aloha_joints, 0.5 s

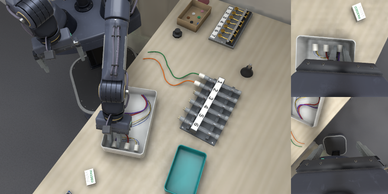R joints -14 19 12 94 -22 78 32, 427 -128 214, 0 0 -100, 0 -100 0, 110. L joints -27 69 -12 55 -4 40 -10, 677 -62 21, 35 -23 -91, -54 -84 0, 17. Torso joints 444. Camera 1018 -17 899, -47 12 -87, 35 94 -6
[-0.464, 1.198, -0.206, 0.960, -0.067, 0.693, -0.171, 0.15, -0.237, 0.325, 0.205, 1.638, -0.391, 1.357, 0.554, 1.00, 0.444]

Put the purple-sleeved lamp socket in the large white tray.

[-0.464, 1.197, -0.206, 0.962, -0.067, 0.693, -0.171, 0.29, -0.237, 0.325, 0.205, 1.638, -0.390, 1.357, 0.554, 1.00, 0.444]
